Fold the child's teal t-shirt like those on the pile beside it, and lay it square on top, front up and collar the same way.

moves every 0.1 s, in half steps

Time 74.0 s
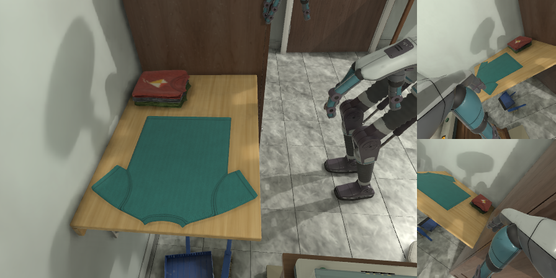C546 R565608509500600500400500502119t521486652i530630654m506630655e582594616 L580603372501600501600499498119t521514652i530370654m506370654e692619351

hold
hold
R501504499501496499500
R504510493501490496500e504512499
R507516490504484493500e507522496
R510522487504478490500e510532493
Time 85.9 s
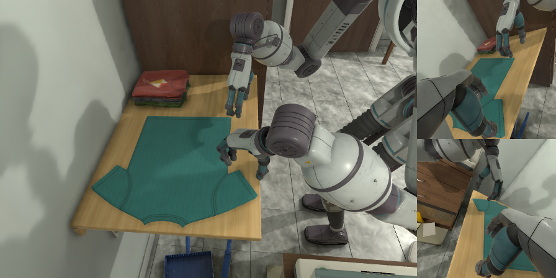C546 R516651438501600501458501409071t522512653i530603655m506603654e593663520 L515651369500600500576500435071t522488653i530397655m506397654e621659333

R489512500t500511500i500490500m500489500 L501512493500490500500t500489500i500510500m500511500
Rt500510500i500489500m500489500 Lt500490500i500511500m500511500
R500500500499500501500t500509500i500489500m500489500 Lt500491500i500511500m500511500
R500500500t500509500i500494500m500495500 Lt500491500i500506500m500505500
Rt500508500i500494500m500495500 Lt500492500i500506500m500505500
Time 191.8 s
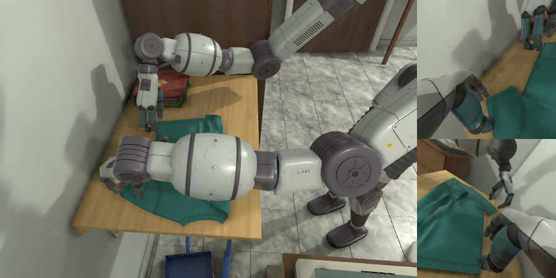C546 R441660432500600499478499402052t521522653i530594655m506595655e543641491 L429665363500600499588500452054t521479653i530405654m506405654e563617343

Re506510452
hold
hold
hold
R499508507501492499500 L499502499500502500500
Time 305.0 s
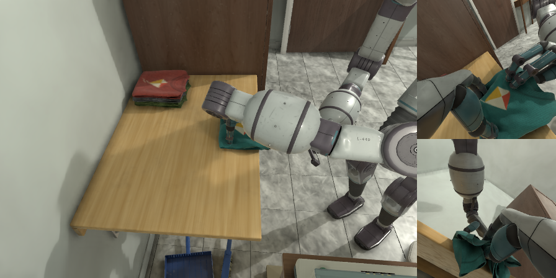C546 R533666425401508510492400501005t521543654i530568656m506570655e655666511 L507669426500600501492501400082t521494653i530392654m506390654e600617351

Rt500504499i500492498m500494499
Ri500497499m500494500
Rm500496499
Rt501517495i499490496m500496497
Rt502527491i499483493m501494495
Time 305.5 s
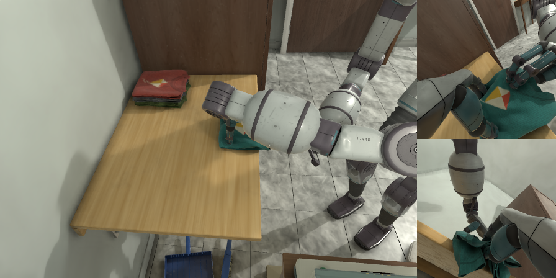C546 R533666425401508510492400501004t521542654i530566655m505568655e655666511 L507669426500600501492501400082t521494653i530392654m506390654e600617351

R500502500t504534487i499478491m501491494
hold
hold
hold
Ri499479491
hold
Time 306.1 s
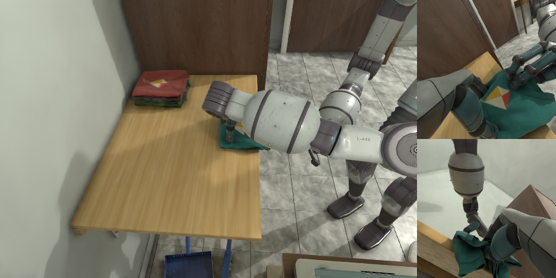C546 R533667425401508510492400501003t521543654i529566655m506568655e655666511 L507669426500600501492501400082t521494653i530392654m506390654e600617351

L500506497
Rt505533488 L500504497e499492490
Rm501490496 Li500499500m500500501e496486487
L500504497t501503500i500496500m500498500
Lt501504500i500494500m500496500e497490491
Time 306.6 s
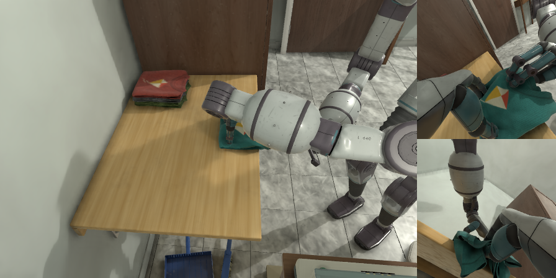C546 R533667425401508510492400501003t519544654i525566655m506568655e655666511 L507669425500600500492500400085t521495653i530390654m506389654e599615349

Lt501505500m500495500
Li500495500
Lt500504499m500496500
Li500497500
hold
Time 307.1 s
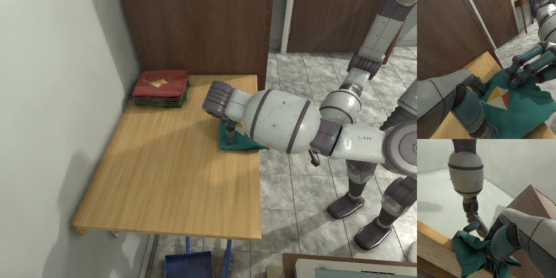C546 R533667425401509510492400501003t519544654i525566655m506568655e655666511 L507669425500600500493500400094t521499653i530385654m506385654e599614348

Lt500504500i500496500m500496500
hold
Lt500504501m500497501
hold
L501492501499498501500t501501500e496490490
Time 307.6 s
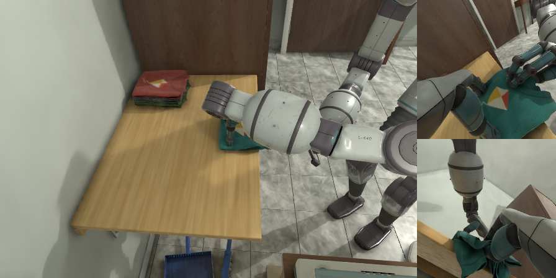C546 R533667425401508510492400501003t519544654i525566655m506568655e655666511 L507669425500600501493501400101t521503654i530381655m506382655e599614348

L500476500t501499500i500501500e492474477
L499460499500496500500t501493501i500505501m500503500e486458469
L499452496499496499500t500486501i500509501m500506499e483452466
L499448490499494499500t500485501i500509501e486448460
L497446486500490500500t499504499i500497499m500499500e490448456
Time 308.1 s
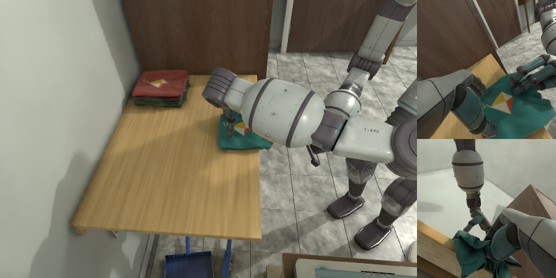C546 R533667425401509510491400501003t519544654i525566655m506568655e655666511 L507658424500600499497499400081t522490655i530390656m506387654e596605340

L496448473500486500500i500494499e499456453
L493454462501482499500e507472453
L491462448501480499500e515484452
L488464436503478500500e517486449
L485470428500478500500
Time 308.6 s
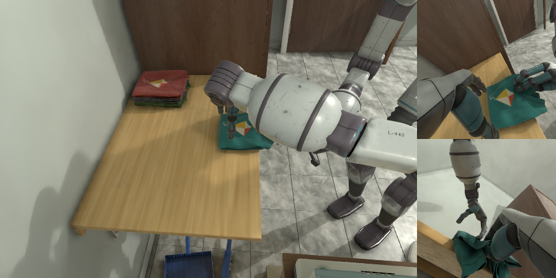C546 R533667425401509510492400501003t519544654i525566655m506568655e655666511 L505647412500600499514499401096t521501653i530384655m506384655e598597328

L485476422500478500500
L484482421500478500500
L482484419501478501500
L482486425504478501500
L484488426506476503500
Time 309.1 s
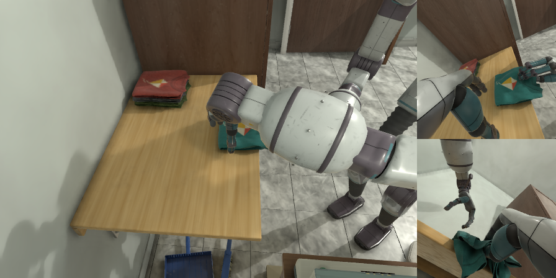C546 R533667425401509510492400501003t519544654i525566655m506568655e655665511 L501643392499600501533501405097t521501653i530384655m506384655e605595317

L484490432506478503500e527498459
L484488435506478503500e527506468
L485490442506480503500e524512476
R500500500 L486494449506482503500
L488494456506484503500
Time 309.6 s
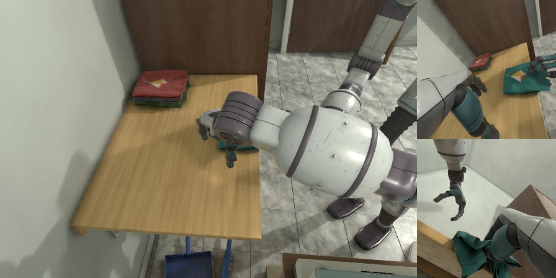C546 R533667425401509510492400501003t519544654i525566655m506568655e655665511 L497640378496600506549507413097t521501653i530384655m506384655e611597309

L489494460503486503500
L493496473501490501500
hold
hold
hold
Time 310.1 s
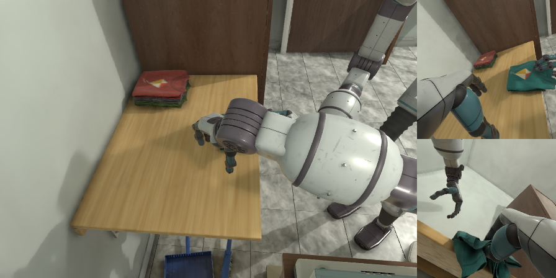C546 R533667425401509510492400501003t519544654i525566655m506568655e655665511 L496640373495600507554508416097t521501653i530384655m506384655e614598307

hold
hold
hold
L501500499
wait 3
R499486501500500497500
R497470503499500493500
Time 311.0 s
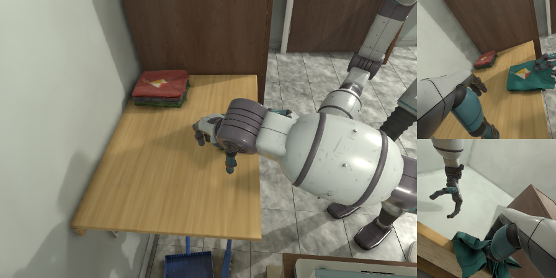C546 R533665425401510510490400501003t519544654i525566655m506568655e656665511 L496640373495600507554508416097t521501653i530384655m506384655e614598307

R497456506497500489500
R496452507499500487500
R493448507499500484500e528498500
R489446508499500484500e528498495
R484444510499500484500e527500490
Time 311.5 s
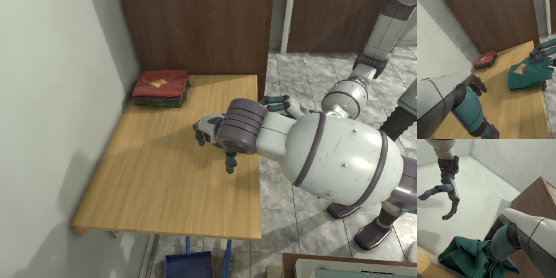C546 R531655427403521510479402502002t519544654i525566655m506567655e662665512 L496640373495600507554508416097t521501653i530384655m506384655e614598307

R482440513499500484500
R477440517497500483500e507502493
R472438520497498483500e487502501
R463440522497500480500e467502510
R459442524497500480500e463506500
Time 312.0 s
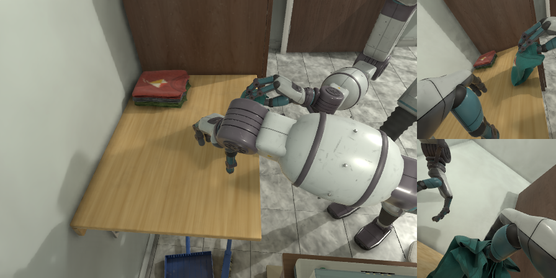C546 R524639432408538510462407504002t519544654i525566655m506567655e661665511 L496640373495600507554508416097t521501653i530384655m506384655e614598306

R456440524499500482500t505533487e460508491
R457446522497500483500e458508488
R472464514499500490500e468504493
R489486506
hold
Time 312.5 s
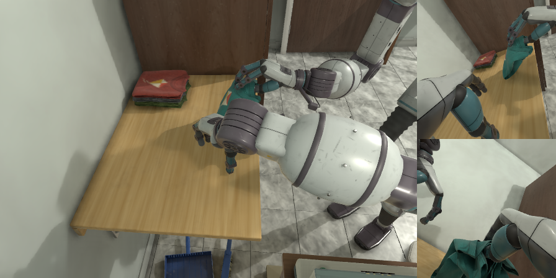C546 R517631435412547509454412505002t519544654i525566655m506567655e653666509 L496640373495600507554508416097t521501653i530384655m506384655e614598307

R501498501500500500500
hold
R500500500
hold
R494494503500500497500
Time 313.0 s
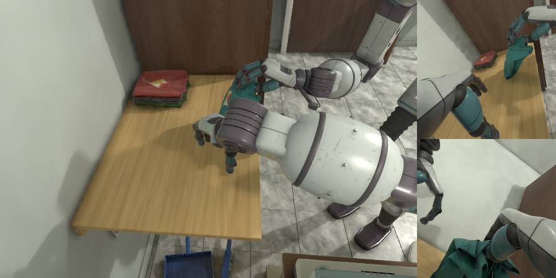C546 R517630435412547509453412505002t519544654i525566655m506567655e653666509 L496640373495600507554508416097t521501653i530384655m506384655e614597307

R474476511499500493500
R455458519497500486500
R445450521497500483500
R443452522499500482500e404496505
R443456519499500484500e402492506
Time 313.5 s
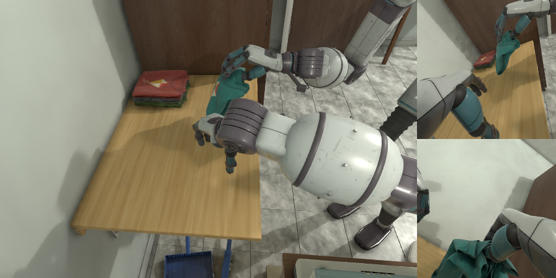C546 R505621440418557508443418506002t519544654i525566655m506567655e638667508 L496640373495600507554508416097t521501653i530384655m506384655e614598307

R443458519499500487500e405488503
R442462515499500487500e414486498
R442464515500500489500e417484498
R445468512499500490500e424482496
R445474512499500490500
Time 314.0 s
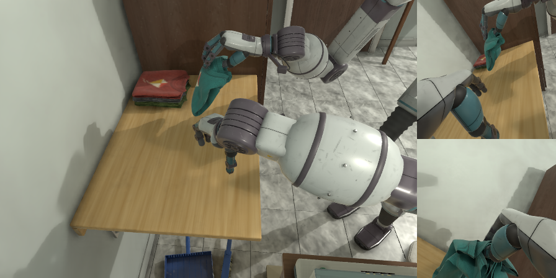C546 R491613443425565508435424507002t519543654i525566655m506567655e616663508 L496640373495600507554508416097t521501653i530384655m506384655e614598307

R446472511499500493500
R450474509499500493500
R456478510499500493500
R457478508500500494500
R462484507500500494500
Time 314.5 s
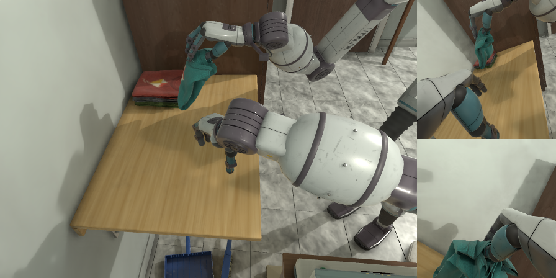C546 R479607445428569508431428507002t519543654i525566655m506567655e601659506 L496640373495600507554508416097t521501653i530384655m506384655e614598307

R469486505499500496500
R483492503
hold
hold
hold
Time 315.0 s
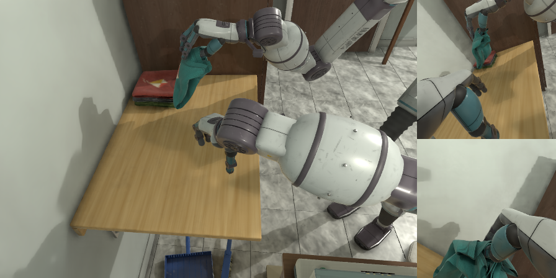C546 R476606446430571507430429508002t519543654i525565655m506567655e597657505 L496640373495600507554508416097t521501653i530384655m506384655e614598307

hold
hold
hold
hold
hold
hold
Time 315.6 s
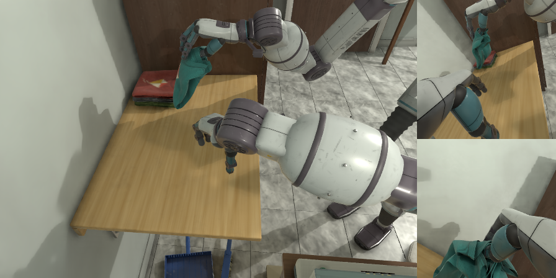C546 R476606446429570507430429508002t519543654i525565655m506567655e597657505 L496640373495600507554508416097t521501653i530384655m506384655e614598307

hold
hold
hold
Re506508480
Re516520456
Re522526439
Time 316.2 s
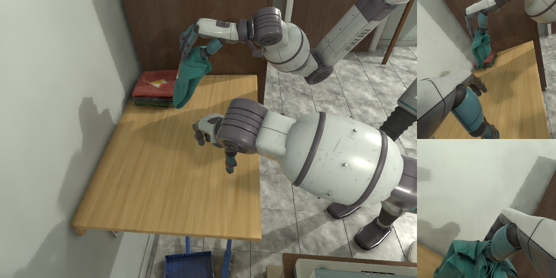C546 R476606446430571507430429508002t519543654i525565655m506567655e599659501 L496640373495600507554508416097t521501653i530384655m506384655e614598307

Re522526434
Re520522435
Re515514455
hold
L500500500
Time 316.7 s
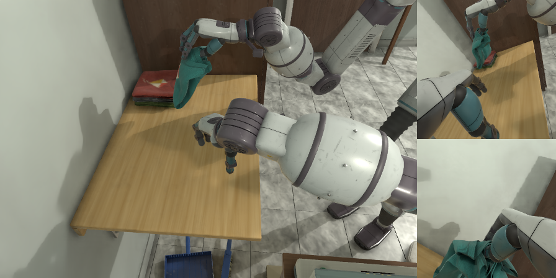C546 R476606446430571507430429508002t519543654i525565655m506567655e603663489 L496640373495600507554508416097t521501653i530384655m506384655e614598306

hold
hold
hold
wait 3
R484498504
R470498507500500497500
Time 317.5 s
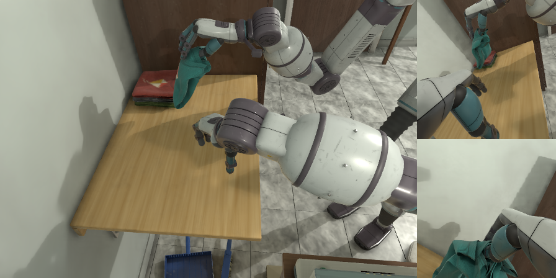C546 R475606446429571507430429508002t519543654i525565655m506567655e602663490 L496640373495600507554508416097t521501653i530384655m506384655e614598306

R457498511
R452500514500500497500
R446500516500500497500
R443498516500500497500
R440498519500500497500
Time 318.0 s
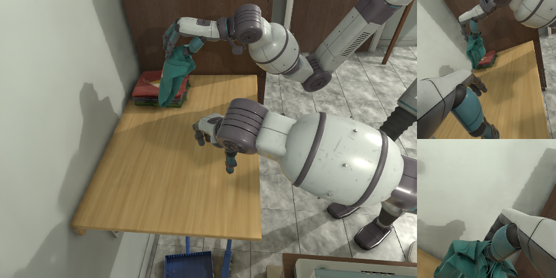C546 R461606450432573508428431507002t519543654i525565655m506567654e594659490 L496640373495600507554508416097t521501653i530384655m506384655e614598306

R438498522499498496500
R438500528
R440500531500500497500
R443502533500500497500
R445500535500500497500
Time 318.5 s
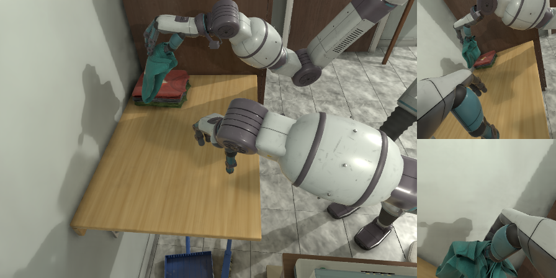C546 R446606457434575507425434507002t519543654i525565655m506567654e584654492 L496640373495600507554508416097t521501653i530384655m506384655e614598306

R449502539500500497500e471476525
R452502539500500497500e474476525
R457502539499500499500e479478524
R462504535499500499500
R467502532499500499500
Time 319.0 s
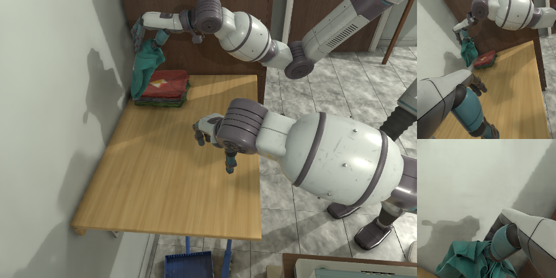C546 R435607465436576507424435508002t519543654i525565655m506567654e577648498 L496640373495600507554508416097t521501653i530384655m506384655e614598307

R473500524
R484500515
hold
hold
hold
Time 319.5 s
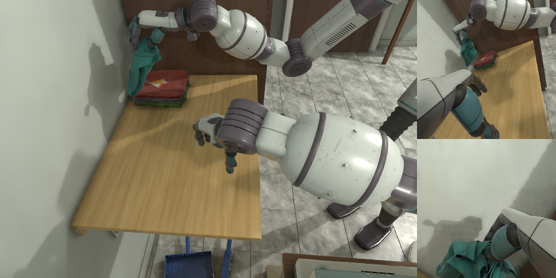C546 R432607469436576507424436508002t519543654i525565655m506567654e575646499 L496640373495600507554508416097t521501653i530384655m506384655e614598307

hold
hold
hold
Re499506479
Re502514451
